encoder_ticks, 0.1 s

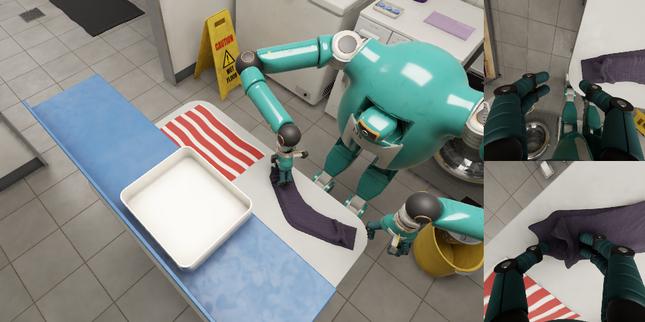R joints 77 62 -72 119 78 -81 18, 397 -171 840, 0 1 -100, 56 83 1, 46, tips 0 -32 145, 12 31 146, -12 31 146. L joints 84 72 -63 118 -89 90 -15, 418 221 943, 1 1 -100, 17 -99 -1, 46, tips 0 32 146, 12 -31 146, -12 -31 147. Torso joints 460. Base. Camera 929 112 1809, -41 -37 -83, -69 72 2
2927,2750,1231,3403,2935,1122,2258,46,0,-32,145,12,31,146,-12,31,146,3002,2864,1330,3395,1040,3073,1881,46,0,32,146,12,-31,146,-12,-31,147,460,0,0,2048

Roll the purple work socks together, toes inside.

2924,2748,1229,3400,2932,1124,2256,46,0,-32,145,12,31,147,-12,31,147,3002,2864,1330,3395,1040,3073,1881,45,0,32,146,12,-32,146,-12,-31,147,460,0,0,2048
